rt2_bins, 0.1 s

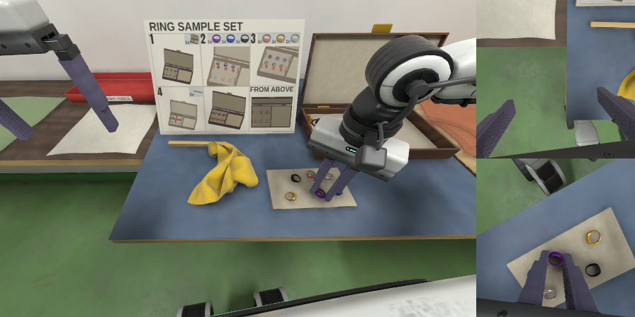R 324 -228 28, 0 0 -100, 70 72 0, 22. L 431 241 180, 0 0 -100, 0 -100 0, 128. Base. Head -9 49. Camera 147 -12 374, 65 -10 -75, -15 -99 0

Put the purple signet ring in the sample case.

0 133 124 142 128 128 132 219 128 128 128 128 128 128 0 128 128 128 128 128
